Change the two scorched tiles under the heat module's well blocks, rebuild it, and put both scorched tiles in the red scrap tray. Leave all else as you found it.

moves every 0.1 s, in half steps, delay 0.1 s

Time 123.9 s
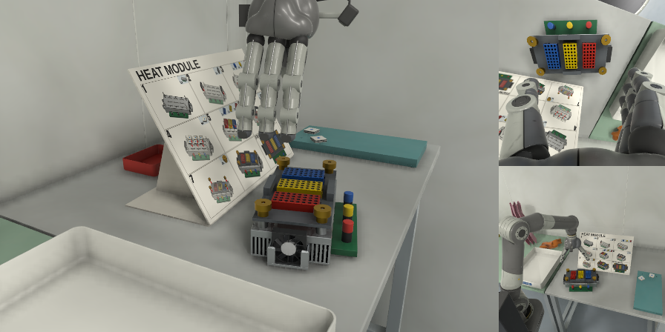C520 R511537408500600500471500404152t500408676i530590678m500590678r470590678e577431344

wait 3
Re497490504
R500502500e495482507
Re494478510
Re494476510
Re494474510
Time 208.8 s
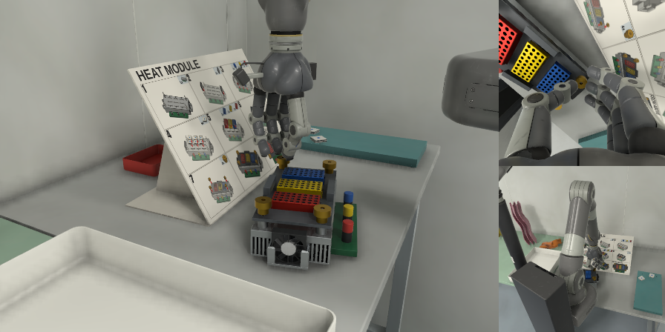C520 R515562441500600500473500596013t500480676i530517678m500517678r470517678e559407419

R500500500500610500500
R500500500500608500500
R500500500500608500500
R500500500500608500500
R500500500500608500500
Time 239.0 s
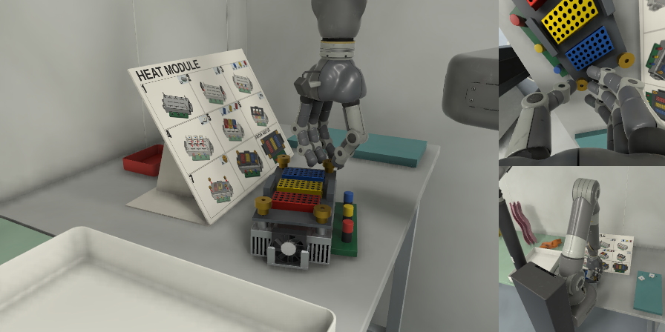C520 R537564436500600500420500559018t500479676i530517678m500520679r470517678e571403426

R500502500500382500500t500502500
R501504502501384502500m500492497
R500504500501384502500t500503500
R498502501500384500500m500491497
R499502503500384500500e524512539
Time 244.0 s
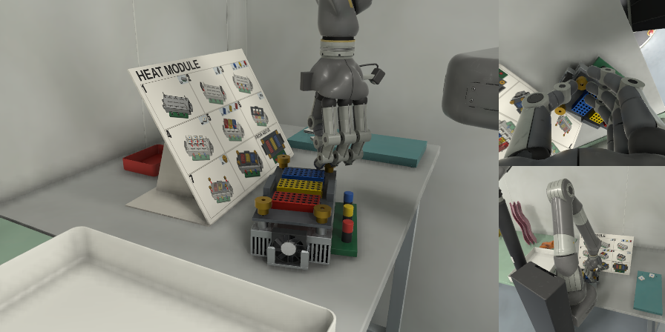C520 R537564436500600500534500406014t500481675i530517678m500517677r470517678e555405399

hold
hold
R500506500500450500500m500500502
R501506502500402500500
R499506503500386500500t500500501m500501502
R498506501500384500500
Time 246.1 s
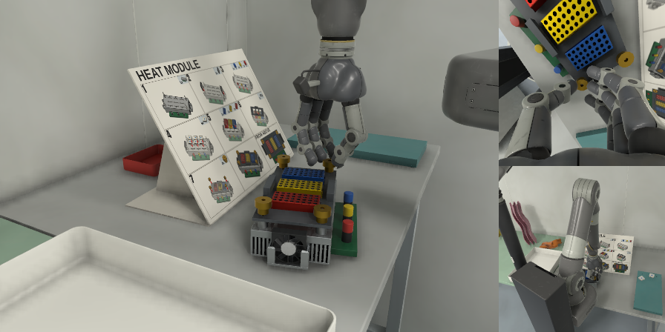C520 R537564436500600500421500561016t500480676i530517678m500519679r470517678e573403427

R500506500501384502500t500500499m500495498
R498504501500384500500m500494498
R498504501500382500500
R500504500500384500500t500501500
R501504502498384501500t500501500m500496499
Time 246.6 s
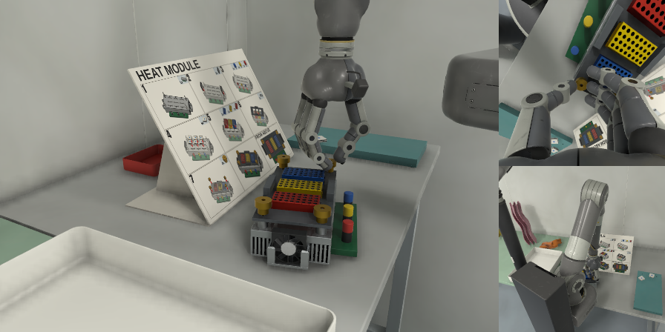C520 R537564436500600500409500458017t500479675i530517678m500519678r470517678e577405435

R501504502498384501500t500505499i500498499r500498499e523514542
R499504503501384502500m500497499
R498504501501386502500t500504499
R498504501500388500500
R498504501500390500500
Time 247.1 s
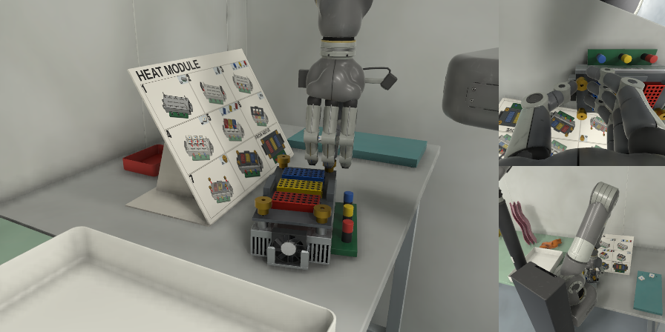C520 R537564436500600500493500400016t500480675i530516677m500520678r470516677e583408444

R498504501500394500500
R498500501500426500500
R498496501500468500500
R498492501500506500500
R498488501501536502500t500502499m500495498
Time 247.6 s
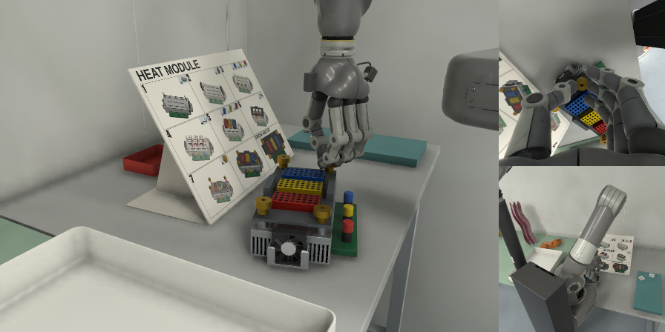C520 R537563436500600500553500415016t500481675i530515677m500519678r470516677e586409447

R500490500501566502500t500502499i500499500m500497499r500499500e503488483
R500494500500588500500t500498501i500502501m500501501r500502501e493490481
R500498500500602500500
R500500500500608500500
R500500500500608500500
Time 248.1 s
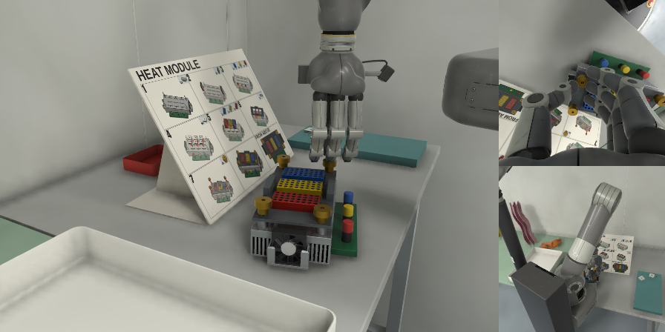C520 R537562436500600500479500402013t500481675i530517678m500517678r470517678e583405440

R500500500500610500500
R500500500500610500500
R500500500498608501500
R500500500500608500500
R500500500500608500500
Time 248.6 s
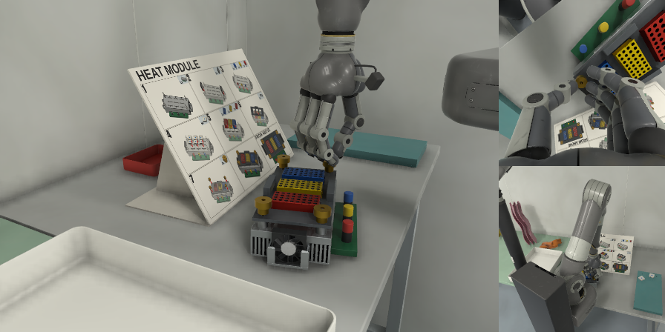C520 R537562436500600500405500469014t500481675i530517678m500518678r470517678e578403432

R500500500500610500500
R500500500500610500500
R500500500500608500500
R500500500500608500500
R500500500500608500500
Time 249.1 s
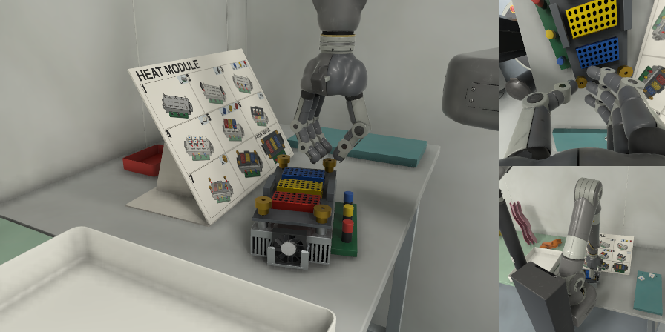C520 R537562436500600500426500567014t500481675i530517678m500518678r470517678e573402424

R500500500500608500500
R500500500500610500500
R500498500500610500500
R500498500500608500500e488498477
R502500499502608499500
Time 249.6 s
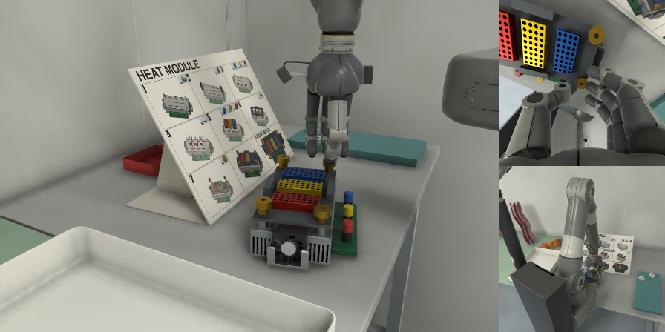C520 R536561437500600499522501598014t500481675i530517678m500518678r470517678e569401418

R502502499502608499500
R500500500500608500500
R500500500500608500500
R500500500500608500500e487502478
R500500500500610500500
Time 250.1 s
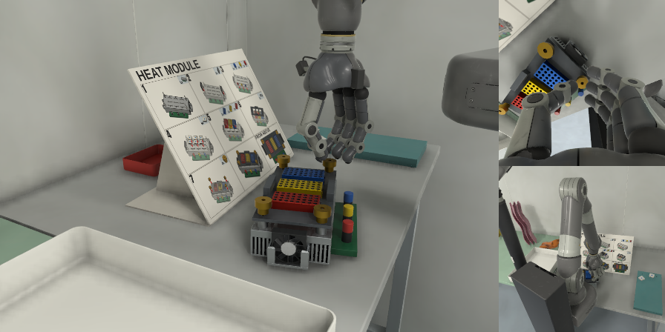C520 R537562436500600500595500530014t500480675i530517678m500518678r470517678e565401411

R500500500500610500500
R500500500502608499500
R500500500502608499500
R500500500500598500500
R500500500500584500500
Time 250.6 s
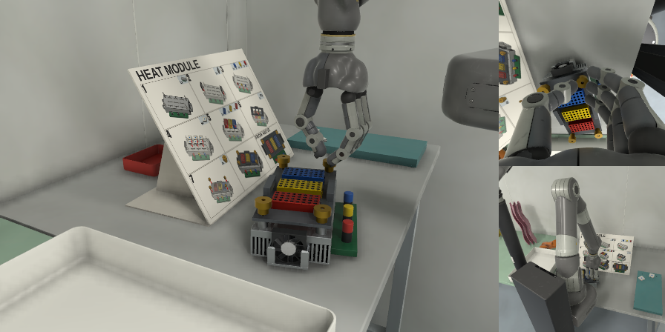C520 R536562436500600500574500433014t500480675i530517678m500518678r470517678e560403402

R501500502500574500500
R500508500500552500500
R502518499500522500500e476514497
R500516500
R500508500
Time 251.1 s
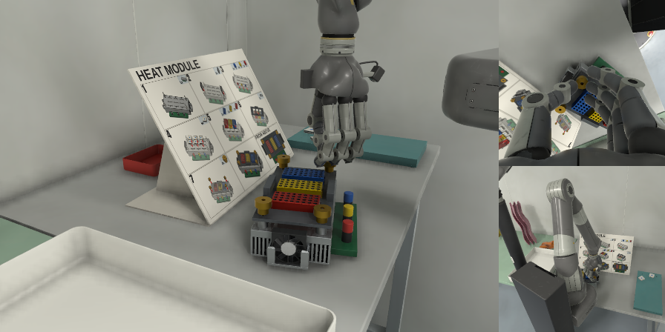C520 R537563436500600500534500406014t500480675i530517678m500517677r470517678e555405399

hold
hold
R501508502500452500500
R501508502500404500500t500500501
R499506503500386500500m500501502
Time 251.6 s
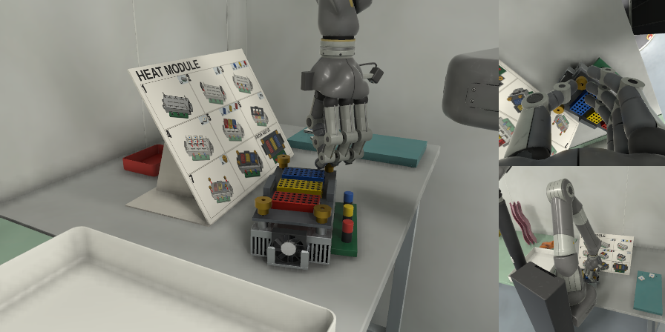C520 R537564436500600500556500417014t500480675i530517678m500517677r470517678e557404402

R498506501502384499500
R498506501500384500500
R499508503500384500500
R499508503501384502500
R498506501501384502500m500500501
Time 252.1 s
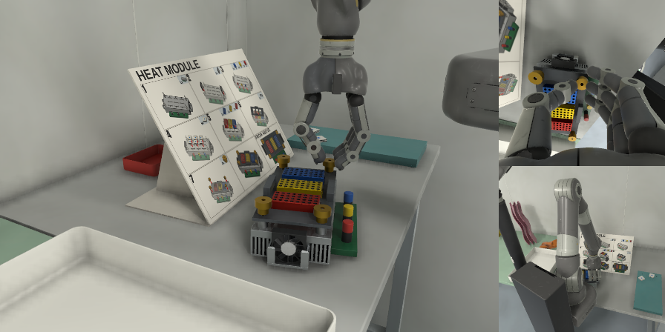C520 R537564436500600500600500510016t500480676i530517678m500519679r470517678e562403410

R498506501500384500500
R498506501500384500500e518500540
R500504500498386501500m500497499
R501504502498386501500m500496499
R500504500500384500500m500495499
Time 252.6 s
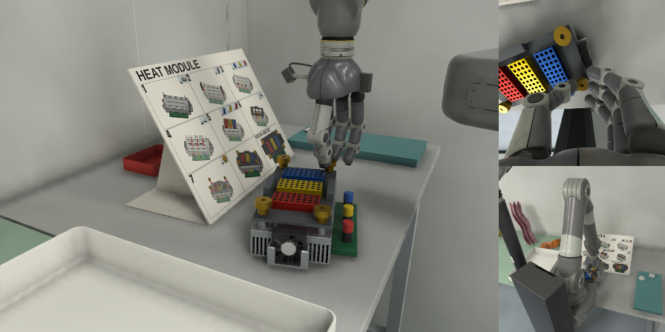C520 R537564436500600500539500592018t500480676i530517678m500521679r470517678e567402419

R498504501500384500500
R498504501500386500500t500501499m500494498
R500504500500386500500m500494498
R500504500500384500500t500502499m500494498
R500504500500384500500m500493498
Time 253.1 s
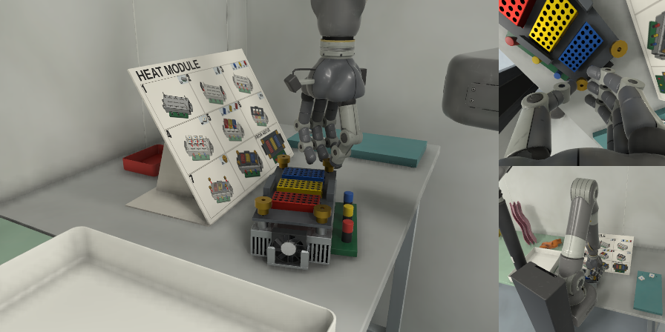C520 R537564436500600500438500578018t500479676i530517678m500520679r470517678e571403425

R500504500500384500500
R500504500500384500500t500503500
R498504501500386500500m500492497
R499504503500386500500
R499504503500384500500
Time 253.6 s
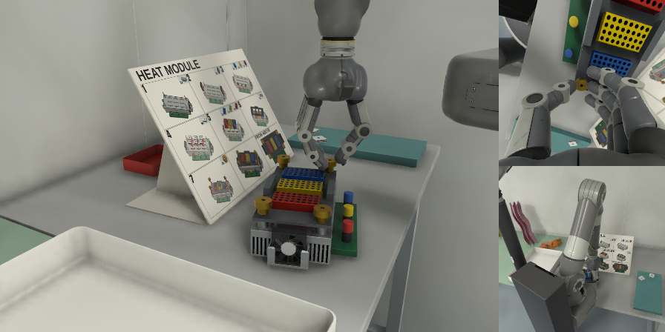C520 R537564436500600500402500482017t500479676i530517678m500519679r470517678e576404433

R499504503498384501500t500504499m500492497e523514542
R498504501498384501500
R499504503500386500500t500505499
R498504501500388500500m500491497
R498502501501394502500t500505499
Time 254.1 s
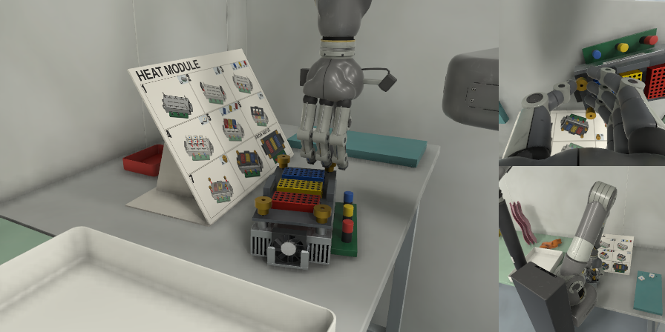C520 R537564436501600500469500405017t500479676i530517678m500519678r470517678e582407442

R498500501501430502500
R498496501t500505499m500490497
R498492501500494500500
R498488501t500506498
R501490502
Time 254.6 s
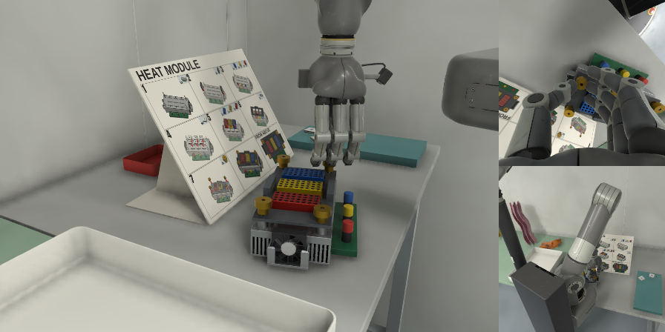C520 R537562436500600500509500400008t500482676i530517678m500514677r470517678e585407443

Rt500499500m500497499
Rt500497501m500498499
Rt500496501m500502501
R499498498500502500500m500506502
R495488487500516500500m500506502
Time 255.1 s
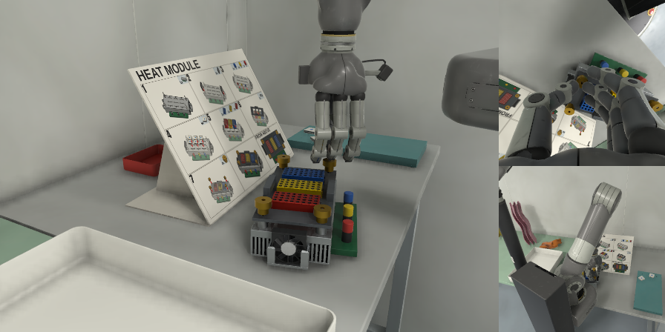C520 R537561437500600500509500400007t500482676i530517678m500512676r470517678e585406442

R494478470500532500500m500505501
R490482449500554500500
R485494436500570500500
R483500430498576501500
R485500429498578501500e466492459
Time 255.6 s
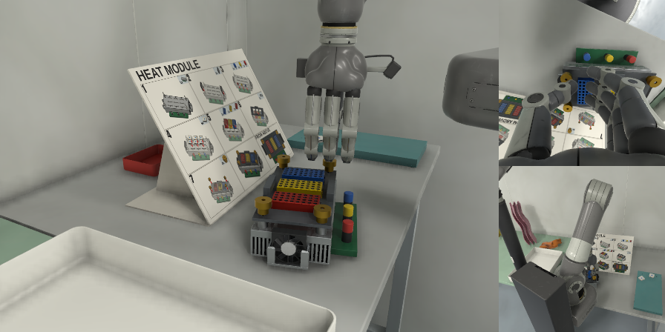C520 R534558424500600501464501407014t500481676i530517678m500517678r470517678e580402430

R485500431500580500500
R485500431500580500500
R484500428498580501500
R484500428498580501500
R484500428498582501500
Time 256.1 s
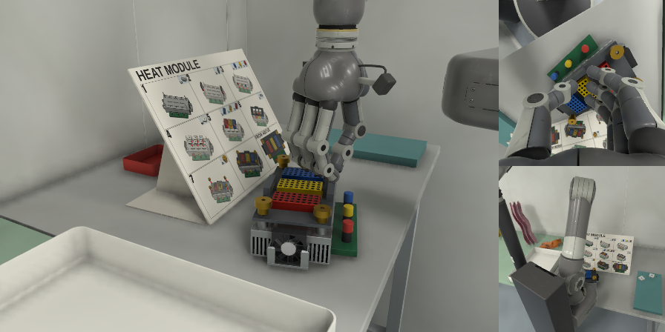C520 R530558405500600501409500458014t500481676i530517678m500518678r470517678e570400416

R483502426498584501500
R485506436498572501500
R491514451498552501500
R495514473500532500500
R497506490
